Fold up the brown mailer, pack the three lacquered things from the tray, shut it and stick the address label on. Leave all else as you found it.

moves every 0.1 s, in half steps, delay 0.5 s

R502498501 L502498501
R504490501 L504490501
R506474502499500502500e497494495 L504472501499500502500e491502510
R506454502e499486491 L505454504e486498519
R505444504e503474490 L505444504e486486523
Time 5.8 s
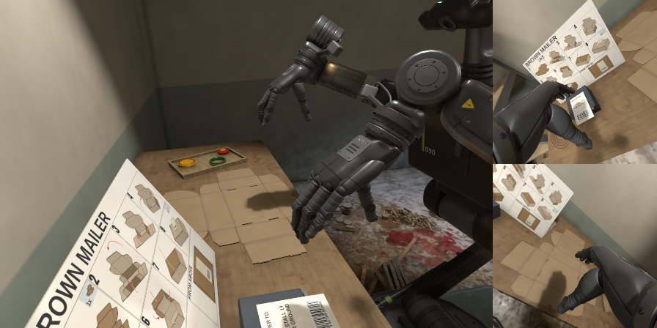C523 R524549439500600500401500483096t515488623i521606624m504606625r487607622l472604602e555526519 L531565345500600500598500518096t515512623i521394624m504394625r487393622l472396602e605553299

R503448503e504468493 L504448501e489478522
R499456502e506468494 L500454500e492478518
R498464499e504470493 L497462501e492482518
R498476499e503476497 L497476501e497488518
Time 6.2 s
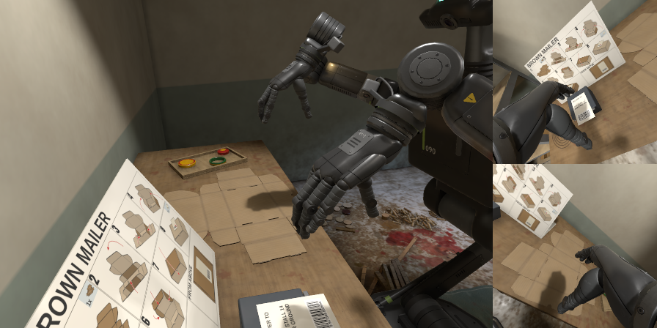C523 R524544439499600500401499483096t515488623i521606624m504606625r487607622l472604602e555524518 L531559345499600500598501518096t515512623i521394624m504394625r487393622l472396602e603553301

R498488499 L497490501501500498500e498500514
R499498502501500498500 Le498506508
hold
R501498503500500500500
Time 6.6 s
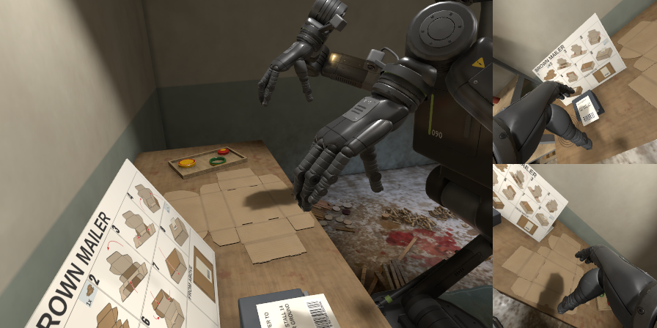C523 R524534439499600500401499483096t515488623i521606624m504606625r487607622l472604602e556517517 L532549345500600500598500518096t515512623i521394624m504394625r487393622l472396602e602548305

hold
hold
R504496501 B503495498
L504498501 B509484492
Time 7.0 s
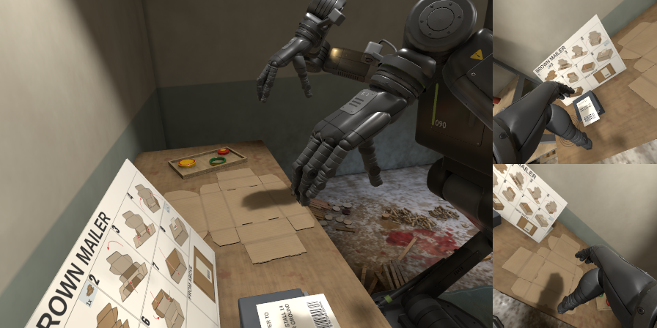C523 R524534439501600500401501483096t515488623i521606624m504606625r487607622l472604602e556516517 L531549344501600501598499518096t515512623i521394624m504394625r487393622l472396602e601549307

B517470485
B522461479
B523459478
B521463481
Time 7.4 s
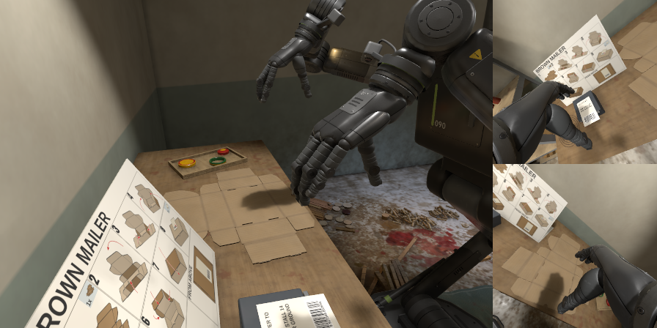C523 R524534440500600500401500483096t515488623i521606624m504606625r487607622l472604602e556516517 L531549345500600501598500518096t515512623i521394624m504394625r487393622l472396602e600549307

B514476488
B505491495
hold
hold
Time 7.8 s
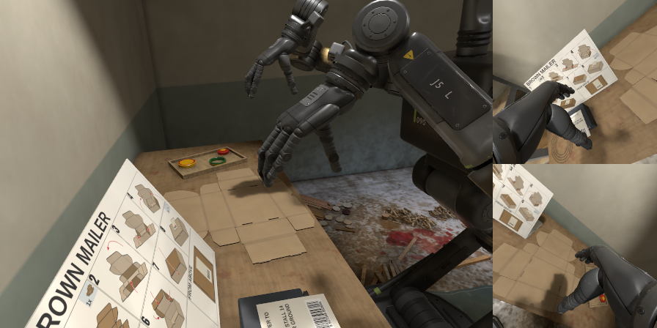C523 R513534462500600500401500489096t515488623i521606624m504606625r487607622l472604602e550516537 L515549367501600500599499512096t515512623i521394624m504394625r487393622l472396602e582549324

hold
hold
hold
hold
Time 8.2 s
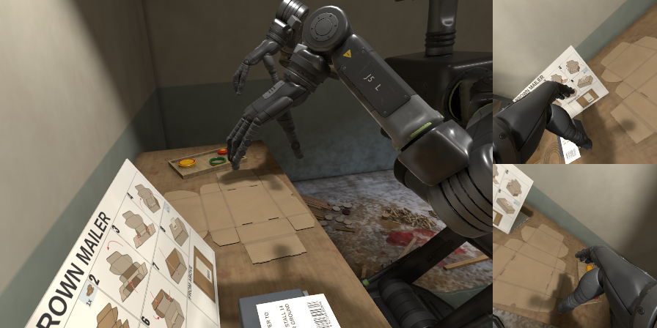C523 R510533468500600500400500491096t515488623i521606624m504606625r487607622l472604602e548515543 L510549373500600501599500510096t515512623i521394624m504394625r487393622l472396602e577549330

hold
hold
hold
hold
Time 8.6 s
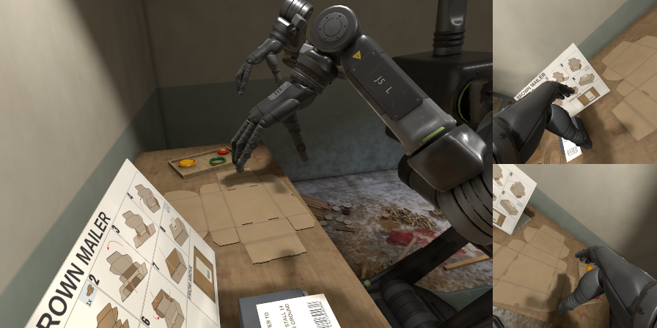C523 R509534469500600500400500491096t515488623i521606624m504606625r487607622l472604602e548516543 L509549374501600500600499510096t515512623i521394624m504394625r487393622l472396602e576549331

hold
R503500499498500499500
R506504494495500496500
R511508485488498492500
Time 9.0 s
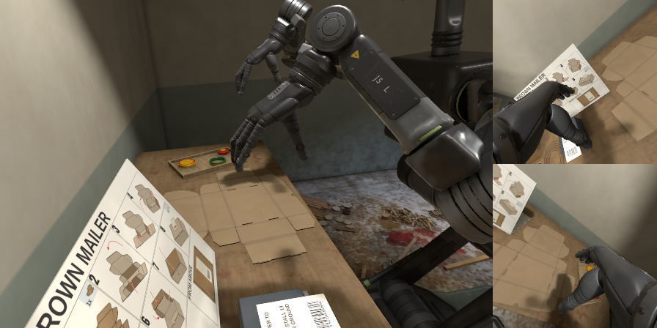C523 R510534469500600500400500491096t515488623i521606624m504606625r487607622l472604602e548515543 L509549374500600501600500510096t515512623i521394624m504394625r487393622l472396602e576549330

R514512475483498486500e498508499
R517516467476498482500e499508502
R521516459472498476500e497508501
R530516453465500470500e497518503
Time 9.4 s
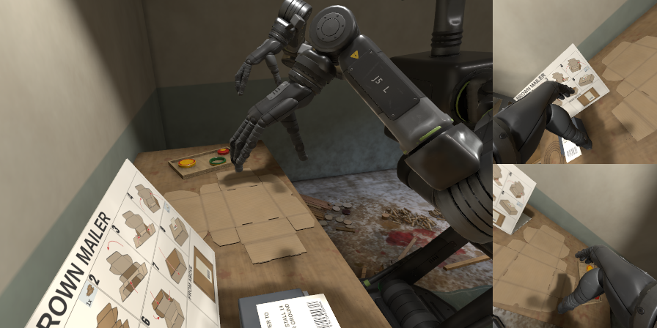C523 R510535468502600498400502491096t515488623i521606624m504606625r487607622l472604602e548516543 L509549374500600500600500510096t515512623i521394624m504394625r487393622l472396602e576549330

R534512444458502466500e497520503
R538506439454504460500e497522503
R541498435450506453500e496528505
R542488433446510443500e495532503
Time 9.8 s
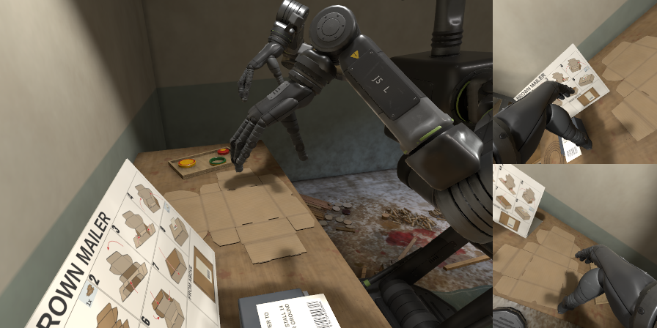C523 R514538460516597481402514488096t515488623i521606624m504606625r487607622l472604602e547518544 L509549374500600500600500510096t515512623i521394624m504394625r487393622l472396602e576549330

R539472435441514435500e497530503
R534454437439520428500e498534506
R522444444439524422500e498538506
R504428453437528413500e499538504
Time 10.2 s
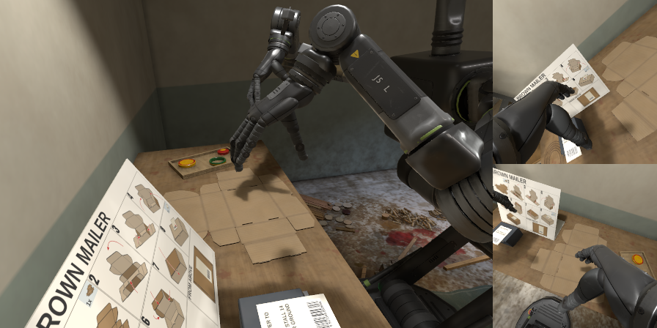C523 R522539447538580455408535483096t515488623i521606624m504606625r487607622l472604602e547522544 L509549374500600500600500510096t515512623i521394624m504394625r487393622l472396602e576549330

R481420467438530405500e502538507
R457418482436534396500e502540507
R429424499438536390500e504542508
R401438515440536383500e505544506
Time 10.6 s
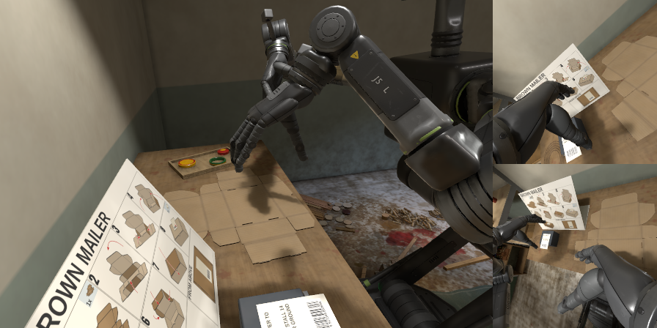C523 R529527431558521421435570470096t515488623i521606624m504606625r487607622l472604602e546529544 L509549374500600500600500510096t515512623i521394624m504394625r487393622l472396602e576549330

R377458533440538376500e505544504
R359490550443538373500e506546506
R347524565444538371500e508546507
R344562577443540367500e509544505
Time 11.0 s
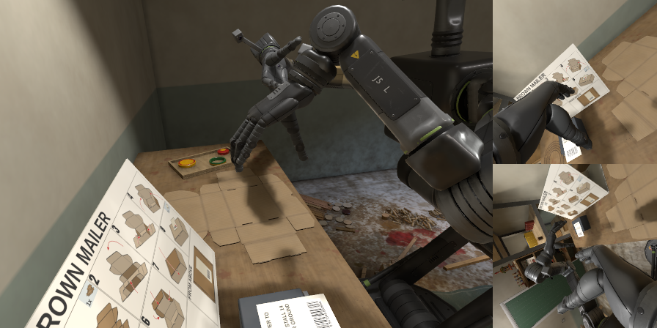C523 R517509428525449417485582445096t515488623i521606624m504606625r487607622l472604602e546537546 L509549374500600500600500510096t515512623i521394624m504394625r487393622l472396602e576549330

R357600583445540368500
R374634586445540368500
R398652583446540372500e510536503
R427650572448538379500e506526500
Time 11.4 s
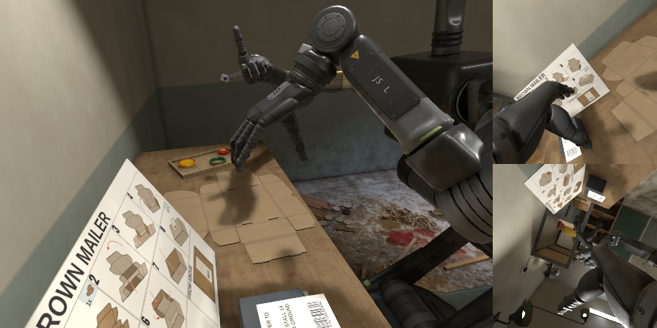C523 R484508439447434447528545415096t515488623i521606624m504606625r487607622l472604602e547545547 L509549374500600500600500510096t515512623i521394624m504394625r487393622l472396602e576549330

R455630555451534388500e499512496
R476600536453530397500e493498489
R492566518453526408500e488484486
R505538506455526415500e483474482
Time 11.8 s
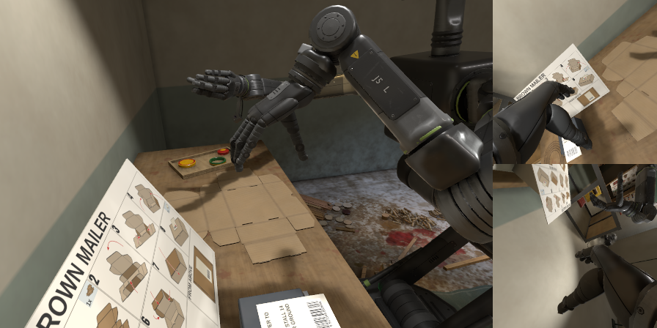C523 R460534455403487481520491402096t515488623i521606624m504606625r487607622l472604602e550553548 L509549374500600500600500510096t515512623i521394624m504394625r487393622l472396602e576549330

R513530504461526418500e484470484
R521532515468528421500e487472488
R524542537480532424500e493476496
R528554559492534432500
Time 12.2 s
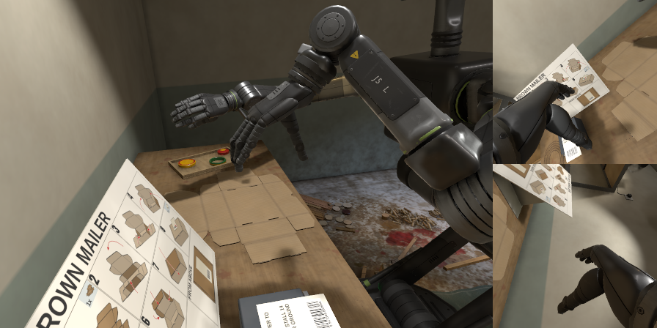C523 R453560464421561494473456414096t515488623i521606624m504606625r487607622l472604602e549553547 L509549374500600500600500510096t515512623i521394624m504394625r487393622l472396602e576549330

R529558574502532442500
R532556579507528452500
R532552577511526459500
R532546573511524464500
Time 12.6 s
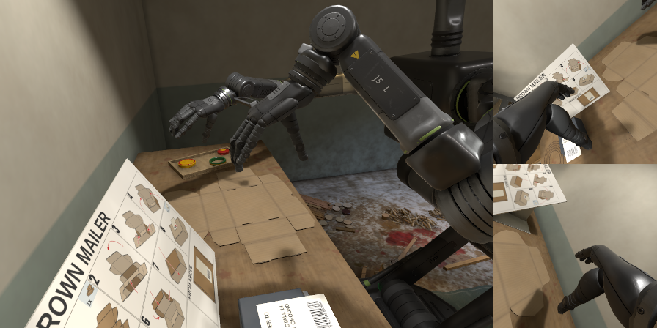C523 R459570469463592491434467433096t515488623i521606624m504606625r487607622l472604602e546548544 L509549374500600500600500510096t515512623i521394624m504394625r487393622l472396602e576549330

R530536564511520470500
R527528553510516476500
R525522541508512480500
R520516531505510485500
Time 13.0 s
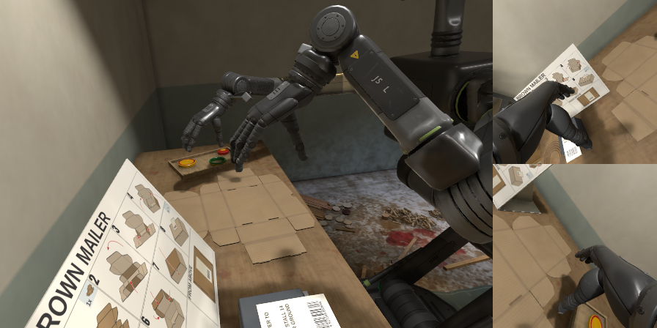C523 R466582485495600500415496448096t515488623i521606624m504606625r487607622l472604602e548547547 L509549374500600500600500510096t515512623i521394624m504394625r487393622l472396602e576549330

R514508521504506489500
R509502511
hold
R502498501
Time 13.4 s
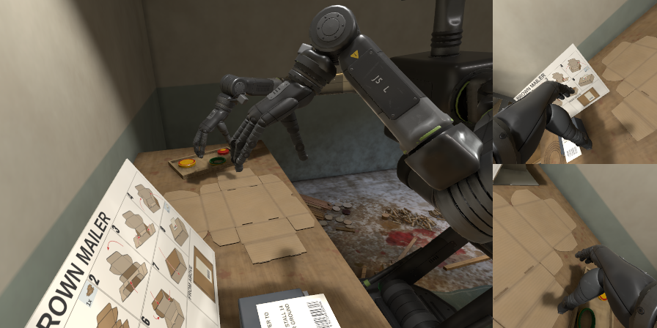C523 R472588496512599506411514457096t515488623i521606624m504606625r487607622l472604602e550547550 L509549374500600500600500510096t515512623i521394624m504394625r487393622l472396602e576549330

hold
hold
hold
hold
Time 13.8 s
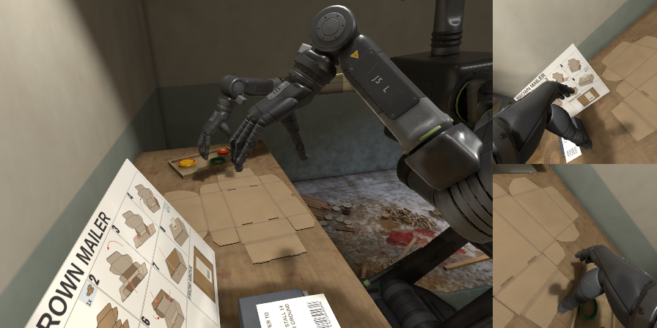C523 R473589498516598507410517459096t515488623i521606624m504606625r487607622l472604602e550547551 L509549374500600500600500510096t515512623i521394624m504394625r487393622l472396602e576549330

R503496499
R504494499
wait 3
R505526504500502500500t500504501i500496501m500496500r500496500l500497502 L495532515501500498500t500496501i500504501m500504500r500505500l500503502e506498495
R509556505t500510501i500490501m500490500r500490500l500493504 L488568532500500494500t500490501i500510501m500510500r500510500l500507504e502510501
R513572506t500511501i500488501m500488500r500488500l500491504 L483586541500502492500t500489501i500512501m500512500r500512500l500509504
R511566506t500504500i500495500m500501500r500494500l500495502 L482586543500502492500t500496500i500505500m500499500r500506500l500505502
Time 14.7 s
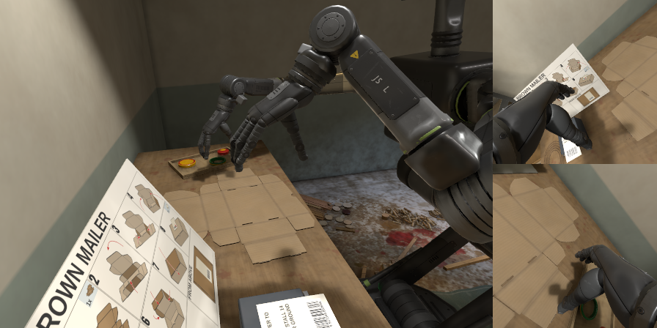C523 R474589498516598507410517459096t515488623i521606624m504606625r487607622l472604602e550547551 L509549374500600500600500510096t515512623i521394624m504394625r487393622l472396602e576549330

R509542505t500511501i500496500m500498500r500495500l501496502 L483588541500502492500t500489501i500504500m500502500r500505500l500504502
Rt500502500i500499500m500497500r500498500 L485586541500500494500t500498500i500501500m500503500r500502500
Rt500503500i500497500r500497500 L486586539500500494500t500497500i500503500r500503500
Rm500495500 L486586539502502494500m500505500
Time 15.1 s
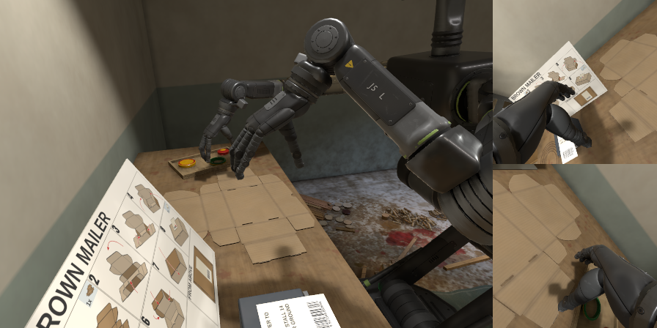C523 R475596498516598507410517460088t515495624i521597626m504599625r488599622l472599605e552550552 L508558378503600500599497510088t515505624i521403626m504401625r488401622l472401605e576551331

Rt500510500i500495500m500497500 L484588539500502492500t500488500i500506500m500503500
Rt501524499i500488501m500494500 L483588541500500492500t499500500i500501500
Rt500498500i500501500m500499500 L483586541500500494500t500503500i500499500m500501500
L486580538500502494500
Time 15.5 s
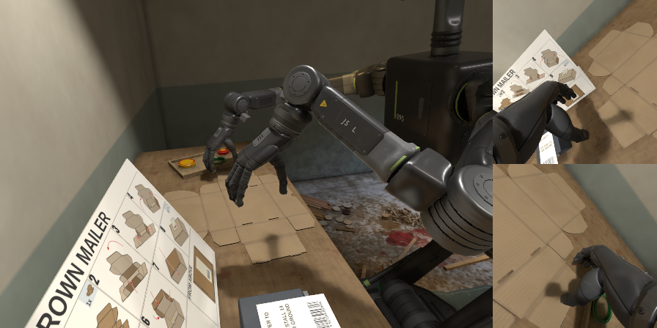C523 R476603499516598507410517460076t515503625i521592626m504594625r488593622l473594608e553553553 L503579387510600500599490509076t515497625i521408626m504406625r488407622l472406608e573559336

L493550523
hold
L503498499
hold
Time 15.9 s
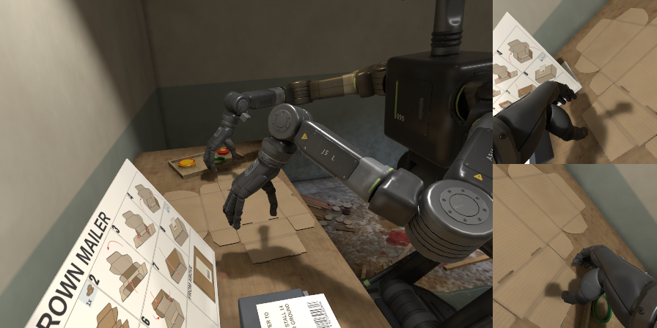C523 R476604499516598507410517460055t516517625i521584626m504589625r488592622l473593608e553553552 L500597396516599501598484508070t515495625i521411626m504409625r488408622l472407608e570567343

hold
hold
hold
L503496499
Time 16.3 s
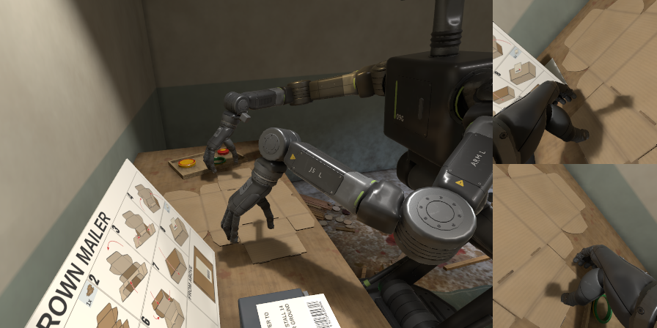C523 R476603499516598507410517460072t515504625i521591626m504591625r488592622l473593608e553553553 L499604399517598501598483507072t515497625i521410626m504409625r488408622l472407608e570570346

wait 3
R499516496 L502514501
R495534494 L502532501
R495544494 L504544501
R497538495 L508538502
R509526497 L515524505
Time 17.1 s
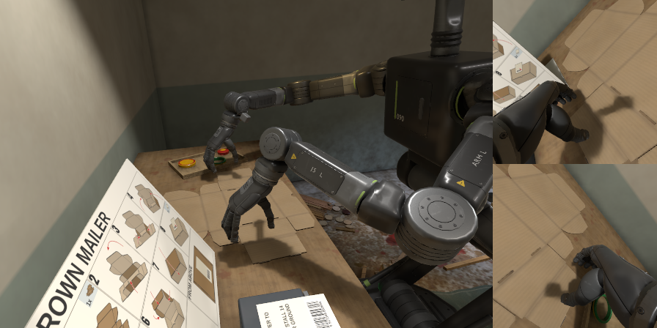C523 R476604499516598507410517460072t515504625i521591626m504591625r488592622l473593608e553553552 L499604399517599501598483507073t515497625i521410626m504409625r488408622l472407608e570570346

R521510498 L521510507
R542506501501504498500 L525504508501504498500
R555506505501508498500 L525504506501508498500
R563506507501510498500 L525504501501510498500
